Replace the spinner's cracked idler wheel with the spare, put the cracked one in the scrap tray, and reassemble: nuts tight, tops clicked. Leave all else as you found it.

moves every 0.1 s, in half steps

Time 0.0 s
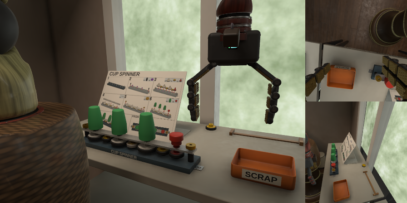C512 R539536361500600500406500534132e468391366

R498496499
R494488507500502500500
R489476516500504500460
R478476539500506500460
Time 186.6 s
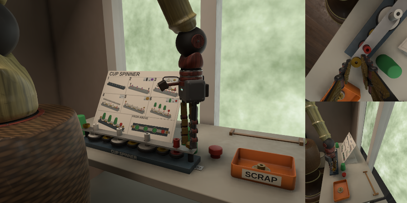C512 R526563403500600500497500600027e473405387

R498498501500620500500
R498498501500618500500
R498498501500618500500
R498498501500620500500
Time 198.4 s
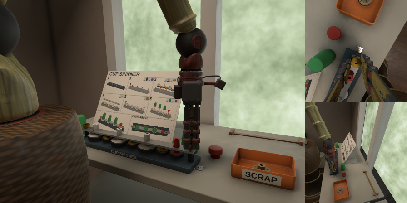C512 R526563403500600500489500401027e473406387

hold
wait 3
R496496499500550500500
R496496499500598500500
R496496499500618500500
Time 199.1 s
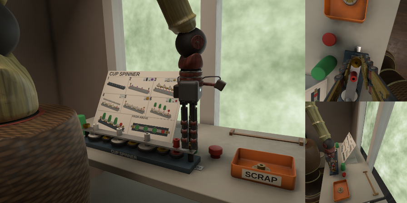C512 R526563403500600500456500410027e473406387

R496496499500620500500
R496496499500620500500
R496496499500620500500
R496496501502622501500
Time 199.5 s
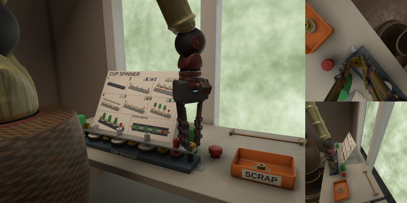C512 R526563403501600500403501478027e473405387

R496496501502622501500
R496496501502620501500
R498496501502620501500
R498496501502622501500
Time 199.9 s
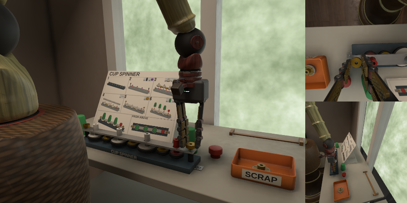C512 R526563403500600500422501562027e473405387

R498496501502622501500
R498496501502620501500
R498496501502620501500
R498496501502620501500
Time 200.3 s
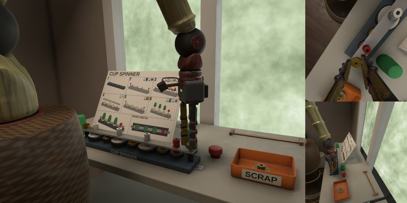C512 R525563403500600499499501600027e473406387

R498496501502622501500
R500496500502622501500
R500496500500620500500
R500496500500620500500
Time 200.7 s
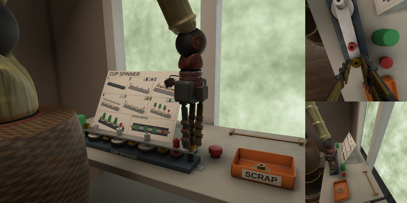C512 R525563403499600500578501563027e473406387

R498496499501620498500
R498496499501620498500
R498496499500618500500
R498496499500618500500
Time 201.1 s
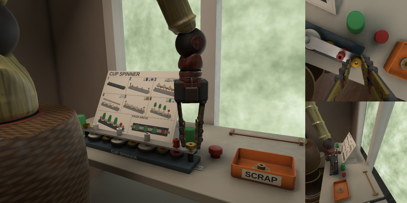C512 R525563403500600500598500479027e473406387

R499496498500612500510
R499496498500570500509
R497496497500524500500
R496496499500504500500
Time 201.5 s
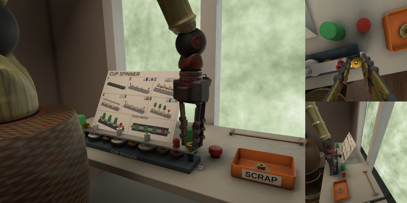C512 R526563403500600500573500432032e473406387

hold
hold
R498496499500490500500
R501496498500450500500
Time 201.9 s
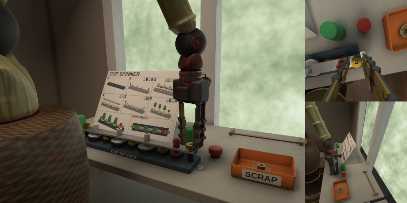C512 R525563403500600500575500433036e473406387

R501496496500406500500
R499498496501386498500
R499498498501382498500
R496496499500380500500
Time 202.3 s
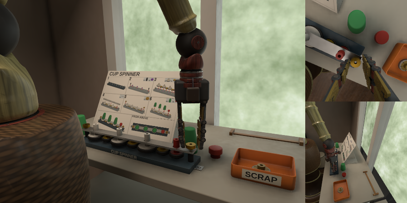C512 R526563403500600500600500505036e473406387

R498496499500380500500
R498496499500380500500
R498496499500382500500
R498496499500382500500
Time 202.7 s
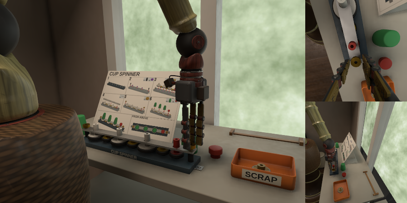C512 R526563403500600500559500581036e473406387

R496498499500380500500
R496498499500380500500
R498496499501382498500
R499496498501382498500
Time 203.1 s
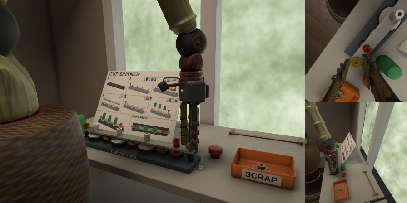C512 R526563403500600500484500599036e473406387

R499496498500380500500
R498498499500380500500
R498498499500382500500
R496496499500382500500
